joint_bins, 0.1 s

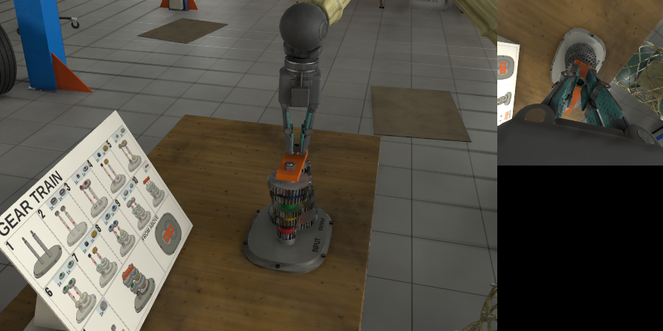R joints 134 25 56 108 -54 -69 -29, 660 -14 209, 0 1 -100, -100 -5 0, 15. Torso joints 512. Base. Camera 656 968 688, 9 -87 -48, -99 -11 1

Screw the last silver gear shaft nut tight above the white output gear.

133 124 121 128 135 133 167 15 128 128 128 128
